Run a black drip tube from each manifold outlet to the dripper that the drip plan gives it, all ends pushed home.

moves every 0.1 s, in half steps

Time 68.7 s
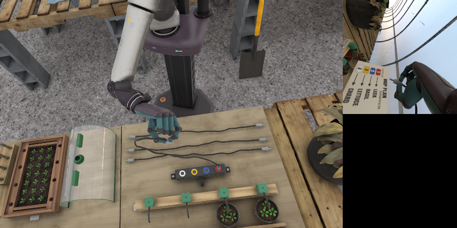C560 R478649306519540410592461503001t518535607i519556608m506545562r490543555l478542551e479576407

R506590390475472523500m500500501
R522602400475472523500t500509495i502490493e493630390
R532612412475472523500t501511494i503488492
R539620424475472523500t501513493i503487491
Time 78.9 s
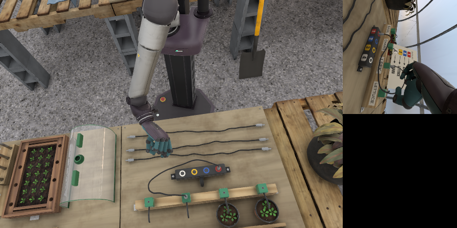C560 R462698315480555419591479463013t517527607i517566608m506544574r490540566l479539559e480595389

R428508532518548491500
R427512528518548491500
R428516525518548491500
R428520522518548491500
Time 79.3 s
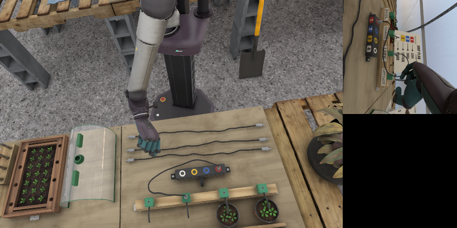C560 R449701321463565434575479437013t517527607i517566608m506544574r490540566l479539559e479592391

R428526519518548491500
R429530517518548491500
R430534513518548491500
R434540510518548491500
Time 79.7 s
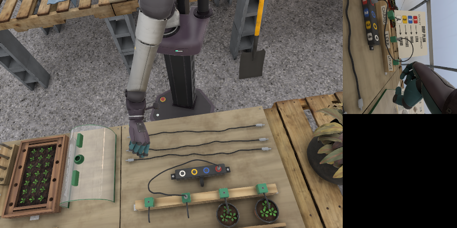C560 R438706323452573452555483418013t517527607i517566608m506544574r490540566l479539559e478592391

R438546509518548491500
R444554510518546491500
R449558507518546491500
R457566507518548491500
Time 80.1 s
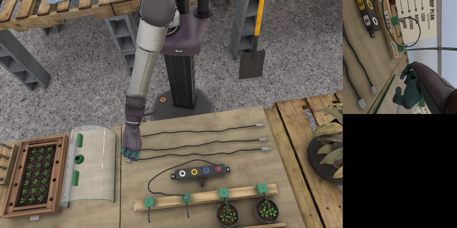C560 R429714325447579470535489407013t517527607i517566608m506544574r490540566l479539559e478596388

R463568505517548492500
R470572504517544492500
R478572502515538493500
R486568501511528494500
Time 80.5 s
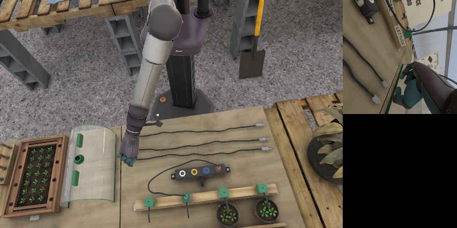C560 R424725326446584491511496401013t517527607i517566608m506544574r490540566l479539559e482604384

R491558502507520497500
R494538502
R497522503
hold
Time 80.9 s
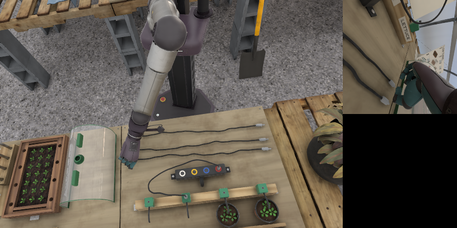C560 R423733326447585498502500400013t517527607i517566608m506544574r490540566l479539559e484611381

R498502501500502500500
hold
hold
hold
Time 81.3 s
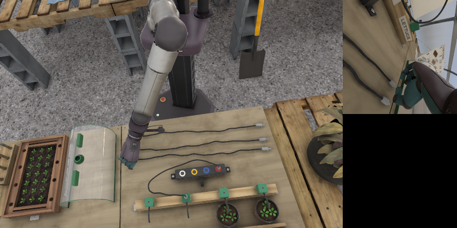C560 R423733326447585499502500400013t517527607i517566608m506544574r490540566l479539559e485612381

R501516504500496500500
R504532505502494499500t500505500i500494500
R504544505
R503542503
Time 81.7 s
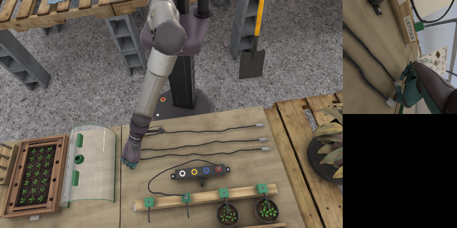C560 R424738327447585498504500400007t517531607i518562608m506544574r490540566l479539559e484615379

R501530504t500502500i501494500
Ri501494500
R500506503t500502500i501494500
Rt500503500i500495500
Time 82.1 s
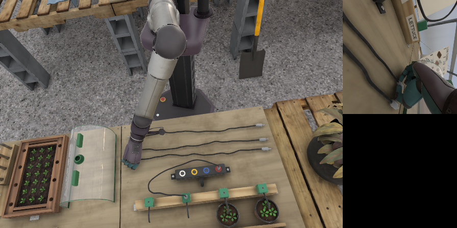C560 R424740326447585498504500400003t517533607i519557608m506544574r490540566l479539559e484617378

Rt500500499i500499499
Rt501502498i501497498m500500499r500500499l500500499
Rt501505497i501495497m500500497r500500497l500500497
R499504506500500500500
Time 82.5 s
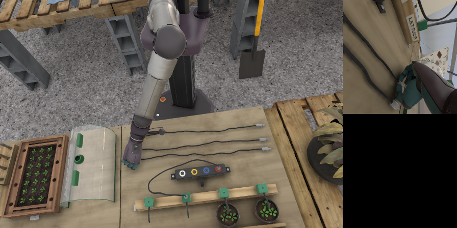C560 R424740326447585498504500400002t517534606i519557607m506544572r490540564l479539557e484618378

Rt501505498i501494498m500500497r500500497
Rm500500497r500500497l501501498
R499500506t501507496i502492496m500500497l501501498
R499482506497502497500t502513493i503487493m500500497r500500497l501501498
R501458504495504494500t502517490i503483489m500500497r500501497l500500498
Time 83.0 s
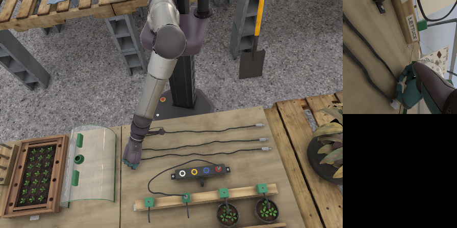C560 R424740327448585498504500400001t518534606i519557608m507544568r490540560l479540555e483617378

R501434502487510484500t501515491i503484490m500500497l500500498
R506422501481514477500t501512494i503488493m500500497r500501497l500500498
R510424500478520469500t500508496i501491496m500500497l500501498
R517430499474522465500t501508496r500501498
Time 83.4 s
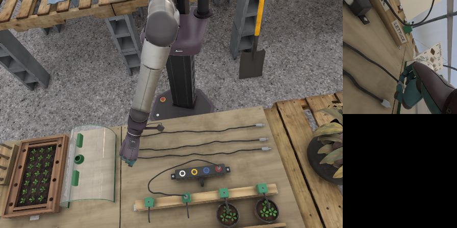C560 R425730326456590493497491400001t518534606i518556608m507544565r490541557l478541552e478606382

R523436497473524463500i502491495m500501498l500501499e452436533
R527440496470522463500r500501499e461446531
R533444494470522463500e466454531
R538448493470524463500e469458528
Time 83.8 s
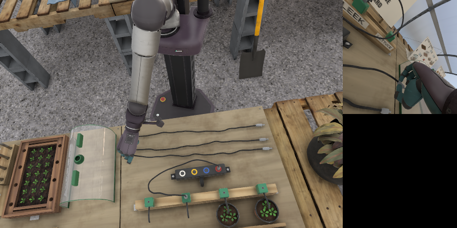C560 R430720325473595484482478404001t517534606i519556608m507545563r490542556l478542551e471597387

R539452491470524463500e472464525
R542456492473524463500
R545460492473524463500
R548462492471524461500
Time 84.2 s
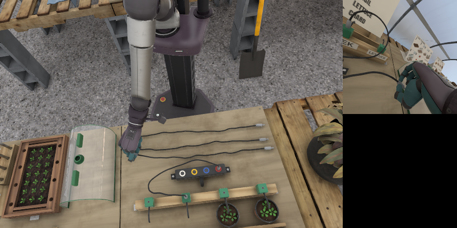C560 R437713323489595471464469412001t517534606i519556608m507545563r490542556l478542551e467591391

R549468491470524463500
R551470490470524463500
R555474489470522463500
R556478490470522463500
